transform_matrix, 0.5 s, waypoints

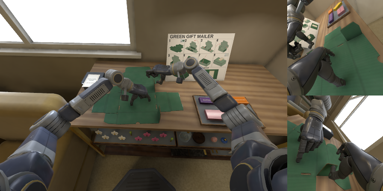R 627 -86 81, 16 39 -91, 34 84 42, 29, tips 17 17 107, 16 77 107, 6 44 74, -10 41 66, -21 39 60. L 516 -11 15, 1 -2 -100, -20 98 -2, 67, tips 18 11 122, 16 -98 126, 6 -44 75, -10 -40 66, -21 -39 60. Base. Head -3 50. Camera 109 -4 556, 64 -3 -77, -5 -100 0
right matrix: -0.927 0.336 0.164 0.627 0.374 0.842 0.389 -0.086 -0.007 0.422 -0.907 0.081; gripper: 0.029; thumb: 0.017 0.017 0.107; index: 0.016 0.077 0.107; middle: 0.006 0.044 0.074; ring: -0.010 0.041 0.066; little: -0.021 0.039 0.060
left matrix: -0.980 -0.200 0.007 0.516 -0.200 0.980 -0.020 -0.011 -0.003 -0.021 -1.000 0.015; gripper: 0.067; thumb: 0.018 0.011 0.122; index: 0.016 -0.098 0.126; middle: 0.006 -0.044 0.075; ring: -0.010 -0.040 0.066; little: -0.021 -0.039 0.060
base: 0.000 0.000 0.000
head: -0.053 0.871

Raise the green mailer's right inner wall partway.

right matrix: -0.992 0.119 0.037 0.555 0.125 0.960 0.250 -0.184 -0.006 0.253 -0.967 0.072; little: -0.022 0.039 0.059
left matrix: -0.981 -0.196 -0.003 0.514 -0.196 0.981 0.000 -0.010 0.003 0.000 -1.000 0.002; gripper: 0.052; thumb: 0.018 0.008 0.123; index: 0.017 -0.093 0.127; little: -0.022 -0.040 0.060
